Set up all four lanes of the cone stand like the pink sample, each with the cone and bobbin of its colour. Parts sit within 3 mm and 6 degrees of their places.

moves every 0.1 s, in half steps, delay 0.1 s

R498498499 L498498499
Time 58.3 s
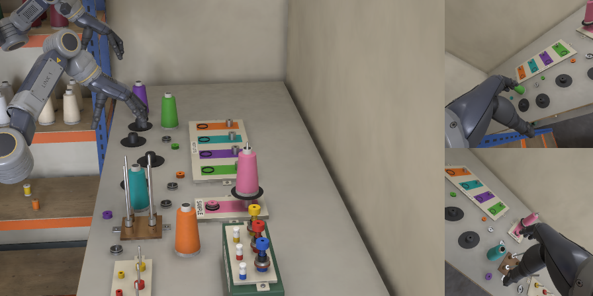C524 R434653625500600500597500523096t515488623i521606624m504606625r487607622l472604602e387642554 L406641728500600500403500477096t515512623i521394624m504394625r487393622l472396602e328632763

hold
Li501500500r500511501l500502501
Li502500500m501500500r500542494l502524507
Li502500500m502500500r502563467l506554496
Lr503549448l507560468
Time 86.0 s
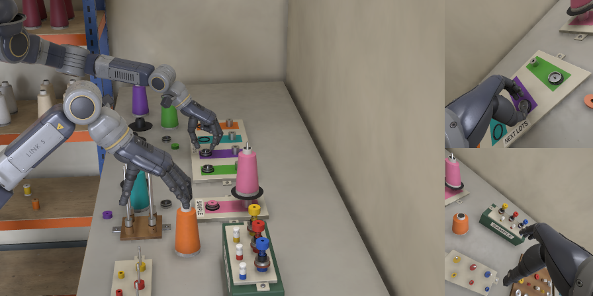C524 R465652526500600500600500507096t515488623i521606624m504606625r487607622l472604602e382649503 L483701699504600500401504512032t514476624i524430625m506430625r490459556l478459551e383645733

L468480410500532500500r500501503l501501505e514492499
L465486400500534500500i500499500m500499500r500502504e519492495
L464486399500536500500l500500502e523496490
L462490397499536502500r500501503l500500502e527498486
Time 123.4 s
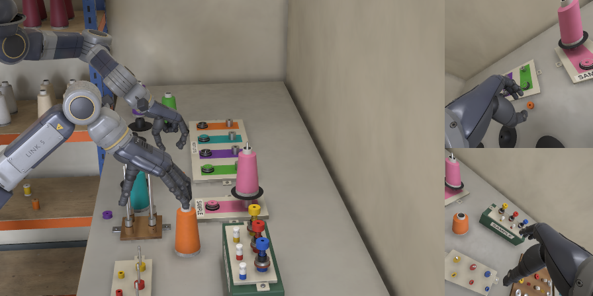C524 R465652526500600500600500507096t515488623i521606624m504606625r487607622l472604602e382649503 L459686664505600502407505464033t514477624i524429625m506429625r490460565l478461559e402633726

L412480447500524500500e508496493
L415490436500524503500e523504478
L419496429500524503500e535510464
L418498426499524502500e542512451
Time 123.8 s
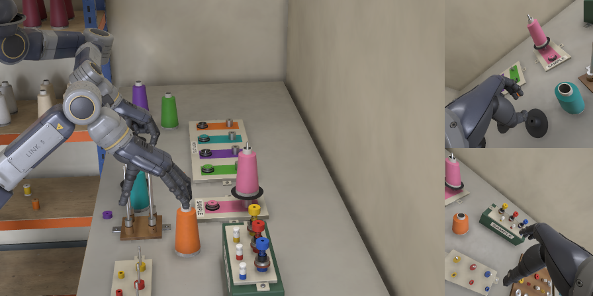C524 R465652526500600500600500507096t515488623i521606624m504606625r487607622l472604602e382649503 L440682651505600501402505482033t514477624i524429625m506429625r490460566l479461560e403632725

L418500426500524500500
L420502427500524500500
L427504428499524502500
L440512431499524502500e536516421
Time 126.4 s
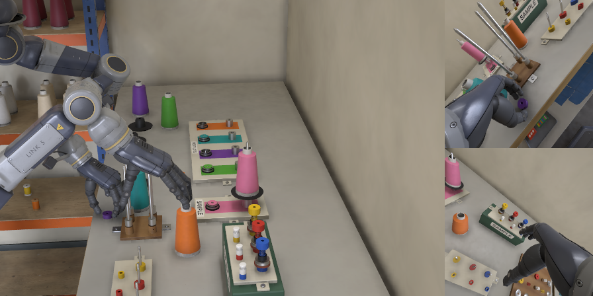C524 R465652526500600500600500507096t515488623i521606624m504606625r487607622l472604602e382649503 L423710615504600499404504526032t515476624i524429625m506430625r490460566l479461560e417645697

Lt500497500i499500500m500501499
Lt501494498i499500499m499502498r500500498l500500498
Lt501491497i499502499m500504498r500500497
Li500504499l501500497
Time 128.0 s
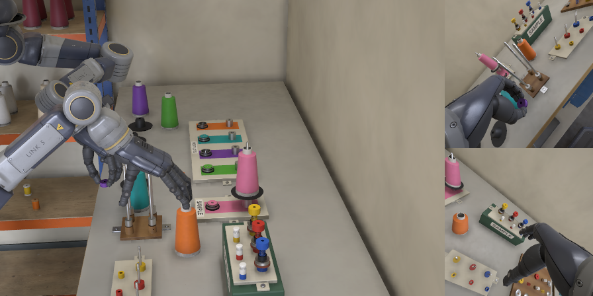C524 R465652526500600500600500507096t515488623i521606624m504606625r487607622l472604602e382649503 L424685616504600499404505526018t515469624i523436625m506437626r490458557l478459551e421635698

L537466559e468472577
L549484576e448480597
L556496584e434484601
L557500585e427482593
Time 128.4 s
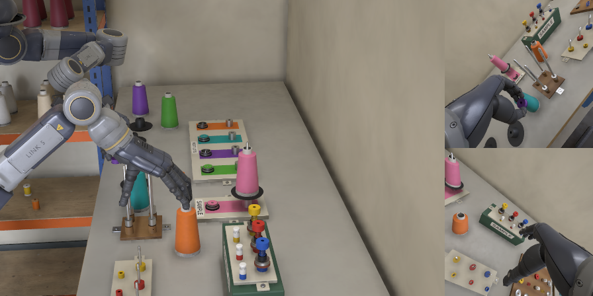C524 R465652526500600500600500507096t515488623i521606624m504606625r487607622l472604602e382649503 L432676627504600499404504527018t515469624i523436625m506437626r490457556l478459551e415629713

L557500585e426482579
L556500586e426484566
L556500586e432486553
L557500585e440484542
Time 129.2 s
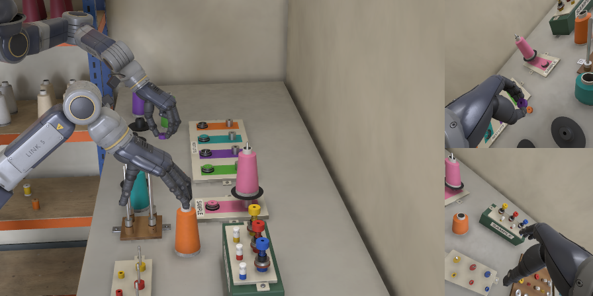C524 R465652526500600500600500507096t515488623i521606624m504606625r487607622l472604602e382649503 L458676665504600499404504527018t515469624i523436625m506437626r490457556l478459551e386621739

L552524578e485506506
L551540574
L547550572
L546554571
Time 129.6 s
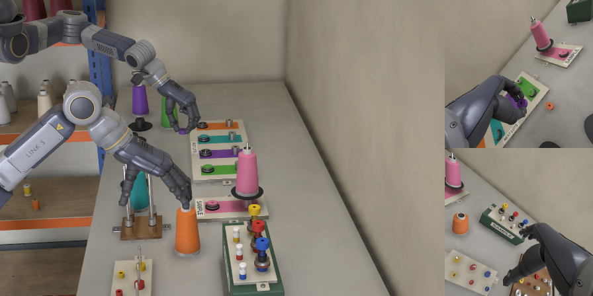C524 R465652526500600500600500507096t515488623i521606624m504606625r487607622l472604602e382649503 L472683685504600499404504527018t515469624i523436625m506437626r490457556l478459551e382624740

L544554569
L541548561e514526489
L534540550e514520489
L520524532
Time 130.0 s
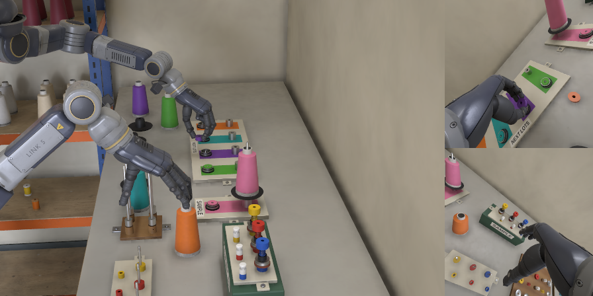C524 R465652526500600500600500507096t515488623i521606624m504606625r487607622l472604602e382649503 L481694698504600499404504526018t515469624i523436625m506437626r490457556l478459551e384629739

L507510513
L500502503
hold
hold
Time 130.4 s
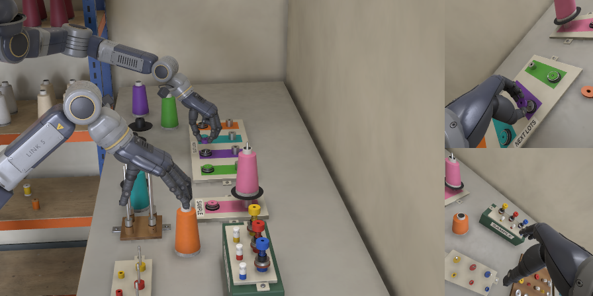C524 R465652526500600500600500507096t515488623i521606624m504606625r487607622l472604602e382649503 L484697702504600499404504527018t515469624i523436625m506437626r490457556l478459551e385631738

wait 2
L498504499
L498512499
L498520499
L498522499
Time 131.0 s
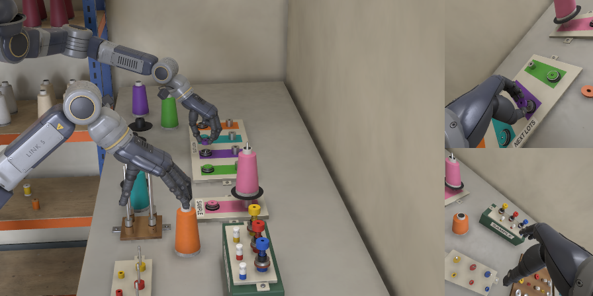C524 R465652526500600500600500507096t515488623i521606624m504606625r487607622l472604602e382649503 L484699702504600499404504527018t515469624i523436625m506437626r490457556l478459551e385632737

L498520499
L498516499
L500510500
L499504502
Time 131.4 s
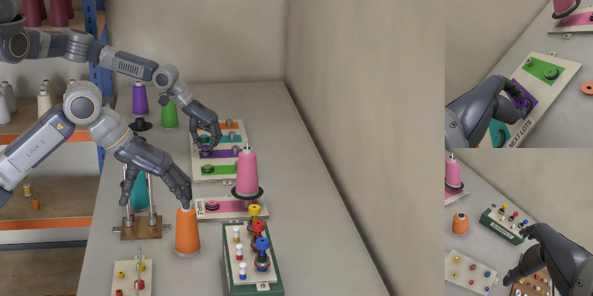C524 R465652526500600500600500507096t515488623i521606624m504606625r487607622l472604602e382649503 L484704702504600499404504527018t515469624i523436625m506437626r490457556l478459551e385635736

L497500500
hold
hold
L497500500t499495499i500502500m500503499
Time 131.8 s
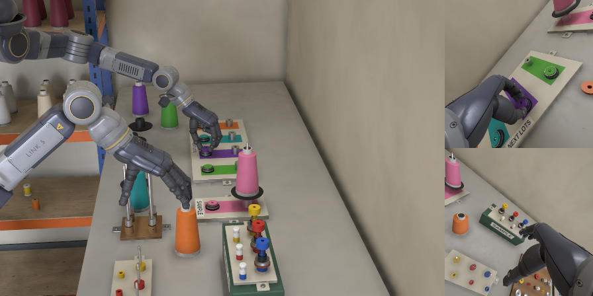C524 R465652526500600500600500507096t515488623i521606624m504606625r487607622l472604602e382649503 L484704702504600499404504527018t515469624i523436625m506437626r490457556l478459551e386635736

Lt500501500i500501500m500501500
Lt500502500i500499500m500499500
Lt500502500i500497500m500497500
L498500499t500503500i500495500m500495500
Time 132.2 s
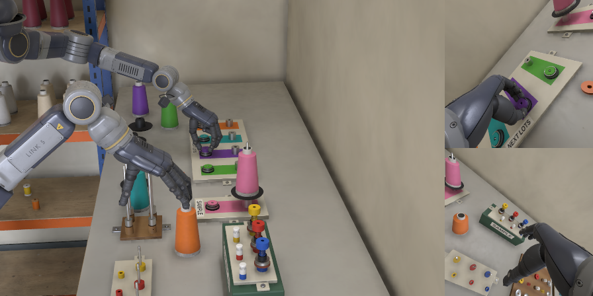C524 R465652526500600500600500507096t515488623i521606624m504606625r487607622l472604602e382649503 L484704702504600499404504527022t515472624i524435625m506436626r490457556l478459551e385635736

L498498499t500499500i500500499m500500499
L498486499t500504500i500496500m500494500r500502503l500501501
L497470497499500502500t500504500m500495500r500502506l501502505
L493462484496502502500r500502506l500501504e503478505
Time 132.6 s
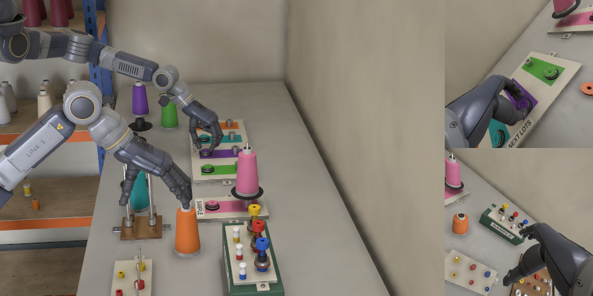C524 R465652526500600500600500507096t515488623i521606624m504606625r487607622l472604602e382649503 L484703702504600499404504527029t515474624i524431625m506431626r490459558l478459552e386635736

L488464464495506503500t501500500i500501500m500502500r500500503l500501503e509480502
L482472439492512507500r500500502l500500502e513488497
L479480418488514508500t500499500r500500502e516496493
L475486410487516510500l501500502e520504488
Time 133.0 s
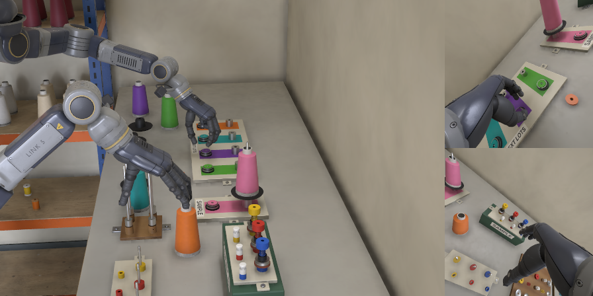C524 R465652526500600500600500507096t515488623i521606624m504606625r487607622l472604602e382649503 L481696691500600493405502532030t515476624i524431625m506431626r490460563l478460556e387631737

L475488407487516510500r500500502e521506486
L473490406485516509500r500500502l500500502e527508483
L471490405485516509500l500500502e529510480
L473492406485516509500e529514477
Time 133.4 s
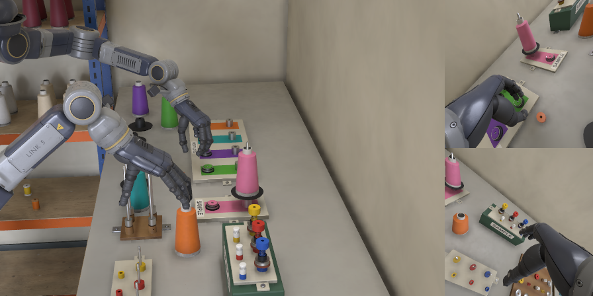C524 R465652526500600500600500507096t515488623i521606624m504606625r487607622l472604602e382649503 L475693670491598484410499544030t515476624i524431625m506431626r490460565l478461558e391632734

L475496407487518510500e533516472
L474498405487518510500e536516468
L474502405485516509500e533522465
L473506406484516510500e534524461
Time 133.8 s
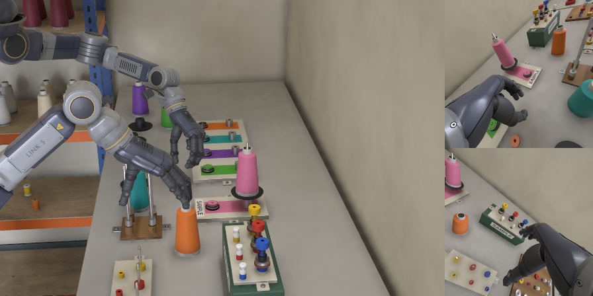C524 R465652526500600500600500507096t515488623i521606624m504606625r487607622l472604602e382649503 L470693648482595475417498555030t515476624i524431625m506431626r490460566l478461559e398635728

L475506407485516509500
L475506407485516509500
L473506409487516510500
L476506419488514508500e531518453
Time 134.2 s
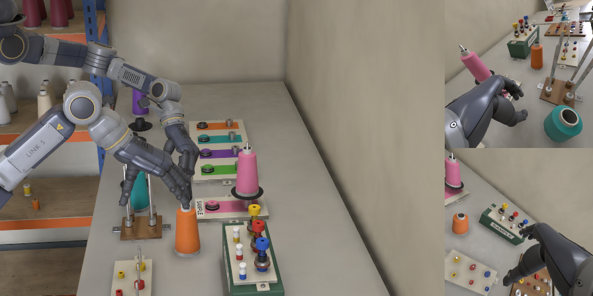C524 R465652526500600500600500507096t515488623i521606624m504606625r487607622l472604602e382649503 L464694627471590468425499566030t515476624i524431625m506431626r490460566l478461559e406640719

L480504435489510507500
L487502462493506502500
L493500484497504500500
L497498495
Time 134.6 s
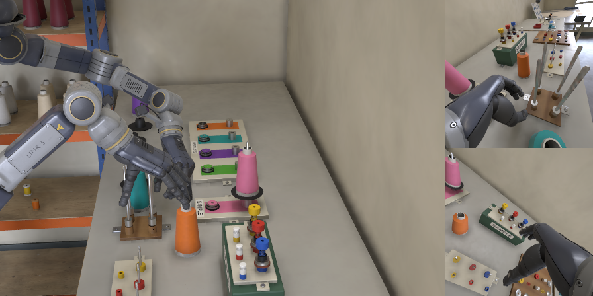C524 R465652526500600500600500507096t515488623i521606624m504606625r487607622l472604602e382649503 L460695614465587465430500571030t515476624i524431625m506431626r490460566l478461559e410644711

hold
hold
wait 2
L493506499
L487514494
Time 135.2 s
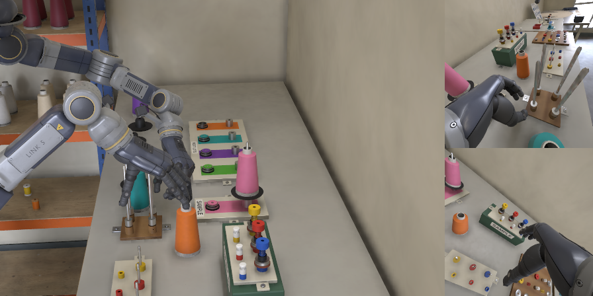C524 R465652526500600500600500507096t515488623i521606624m504606625r487607622l472604602e382649503 L460695614464587465430500571030t515476624i524431625m506431626r490460566l478461559e411644710

L482520488
L477522484
L477522484
L481518485498498499500
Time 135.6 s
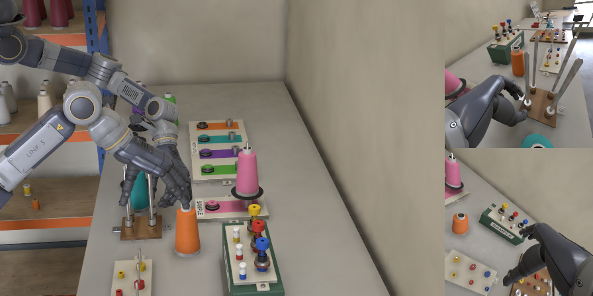C524 R465652526500600500600500507096t515488623i521606624m504606625r487607622l472604602e382649503 L456701610464587465430500571030t515476624i524431625m506431626r490460566l478461559e410647709

L486510489
L489506494500500500500t500496500i500504500m500505500
Lt500495500i500505500m500506500
L496502502t500495500i500505500m500506500
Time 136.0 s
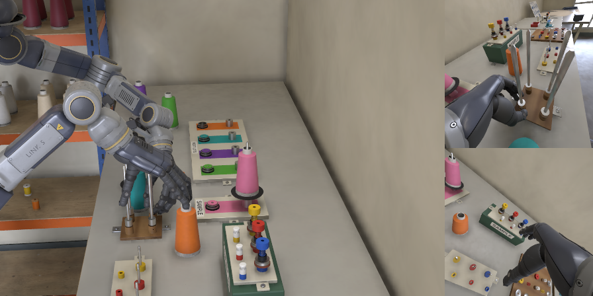C524 R465652526500600500600500507096t515488623i521606624m504606625r487607622l472604602e382649503 L454702608465587465430500571025t515474624i524433625m506434626r490460566l478461559e409648709

Lt500495500i500505500m500506499
Lt500496500i500505500m500506500
L499498502t500496500i500505500m500501500
Lt500498500i500505500
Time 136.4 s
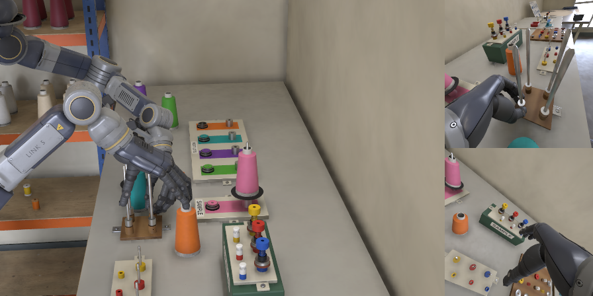C524 R465652526500600500600500507096t515488623i521606624m504606625r487607622l472604602e382649503 L454703608465587465429500571014t515469625i524439626m507440626r490460566l478461559e409649709

Lt500496499i500502499m500504498
Lt501489497i499504498m499507497r500500498l500500498
Lt501486496i499505498m499508497r500500497l501500497
hold
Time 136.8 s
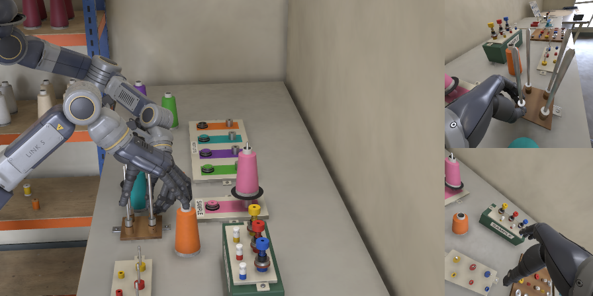C524 R465652526500600500600500507096t515488623i521606624m504606625r487607622l472604602e382649503 L454703608465587465429500571012t515467624i524441625m506441625r490460565l478461558e409649709

L499496502t501487496i499506498r500500497l501499498
L497486503i498507498m500508497r500500497l500500498
L496474502l500500498e506482505
L496462502t501487496r500500497l500500498e509476508
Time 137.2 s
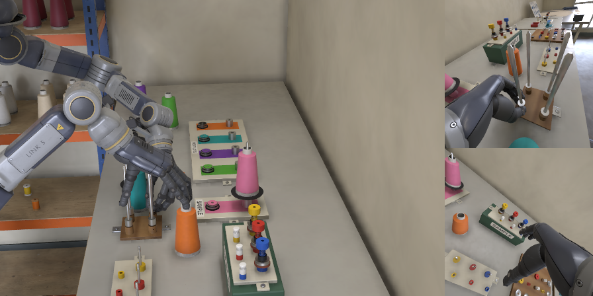C524 R465652526500600500600500507096t515488623i521606624m504606625r487607622l472604602e382649503 L454701608465587465429500571011t515467624i524440625m506441626r490460561l479460555e409648709

L499454504t502486495i499508497l500499498e508476509
L505454519499496502500t502484494i499509497m500509496r500499497l500499498e501476518
L513460538500490500500t502482494m500510496l500499498
L523474567500482500500
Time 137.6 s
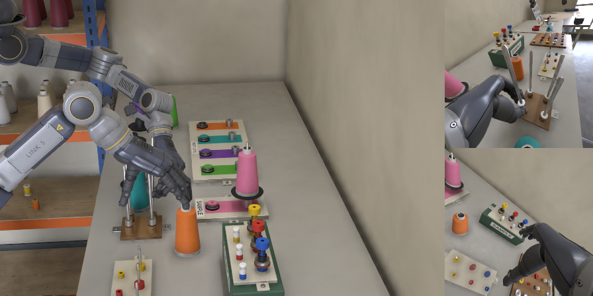C524 R465652526500600500600500507096t515488623i521606624m504606625r487607622l472604602e382649503 L455692611465586464428500569011t515467624i524441625m507441626r491459558l479459553e411642712

L531484589500476500500r499499499l500499499
L535490600503472500500e458490549
L535492600503472500500e461484545
L535492600502472501500r500499499e460488540
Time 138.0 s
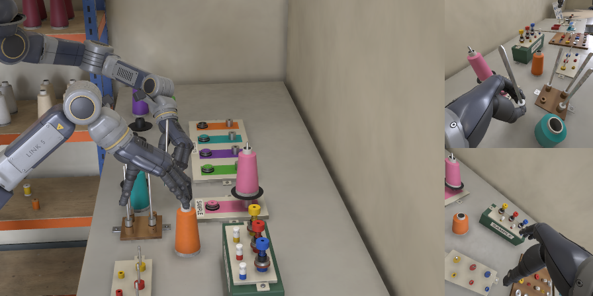C524 R465652526500600500600500507096t515488623i521606624m504606625r487607622l472604602e382649503 L463688630473587459416500554011t515466624i524441625m507441626r490458557l478458551e403640722

L536494599502472501500e462492534
L538494600503474500500e465494528
L536496601503474500500e467494525
L536498601501472498500e470494522
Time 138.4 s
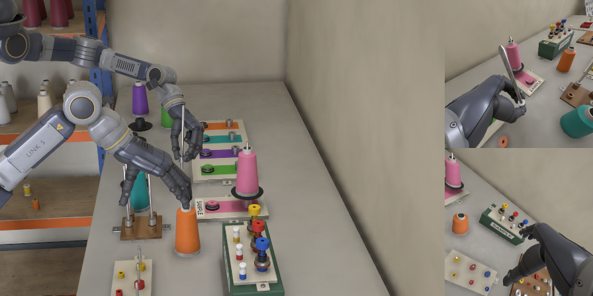C524 R465652526500600500600500507096t515488623i521606624m504606625r487607622l472604602e382649503 L472687652482587455406499535011t515466624i524441625m507441626r490458556l478458551e394638730

L536500599501472498500e475494518
L536498599503472500500e482494513
L536498599503472500500e484494510
L536498599503472500500e489494507
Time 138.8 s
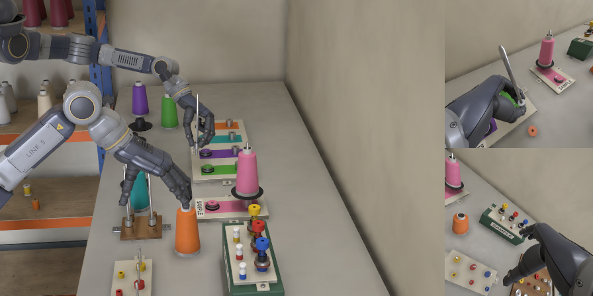C524 R465652526500600500600500507096t515488623i521606624m504606625r487607622l472604602e382649503 L482687677493588453401499511011t515466624i524441625m507441626r490458556l478458551e387636735

L536500599503472500500e493494505
L536500599501472498500e497494503
L536498599501472498500e502494501
L536498599503472500500e507494498
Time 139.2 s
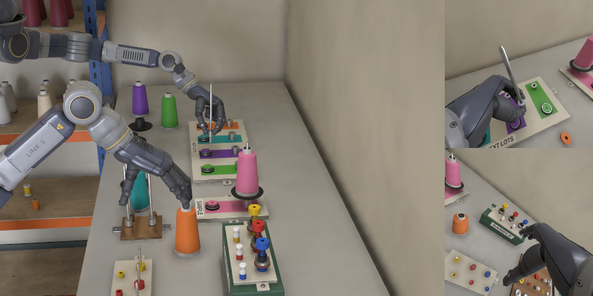C524 R465652526500600500600500507096t515488623i521606624m504606625r487607622l472604602e382649503 L489688697503589454400499492011t515466624i524441625m507441626r490458556l478458551e385635736

L536502599503472500500e515494494
L536508596503472500500
L534516592503472500500
L529522582503474500500
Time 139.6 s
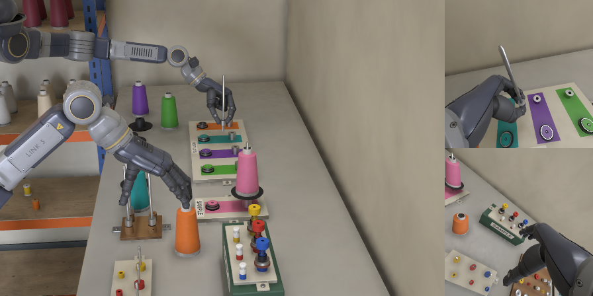C524 R465652526500600500600500507096t515488623i521606624m504606625r487607622l472604602e382649503 L498689719512589456404499471011t515466624i524441625m507441626r490458556l478458551e388634735

L524524569503478500500
L514516543501486498500
L505506519501494498500
L501500506
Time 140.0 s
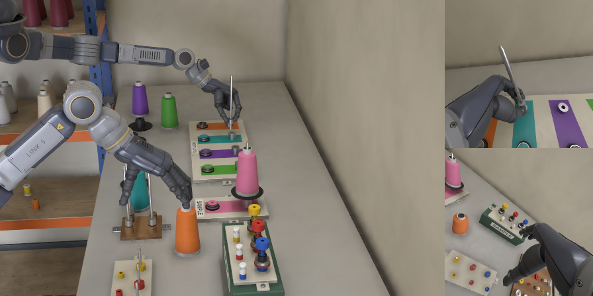C524 R465652526500600500600500507096t515488623i521606624m504606625r487607622l472604602e382649503 L503694732518589459409499458011t515466624i524441625m507441626r490458556l478458551e393637732

hold
hold
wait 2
L498500499
L500504497503500500500
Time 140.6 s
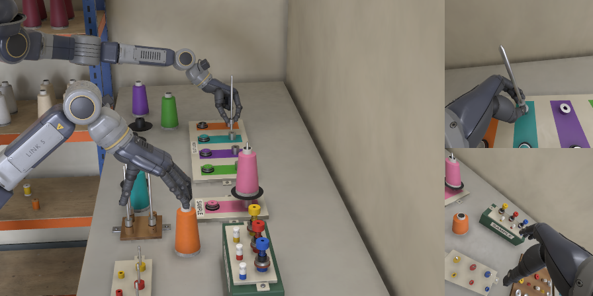C524 R465652526500600500600500507096t515488623i521606624m504606625r487607622l472604602e382649503 L503694732518590460409499458011t515466624i524441625m507441626r490458556l478458551e393637731

L501506496506500499500
L501508496
L500508497e508498496
L498508499t503483494i498510496m499511495r500499500
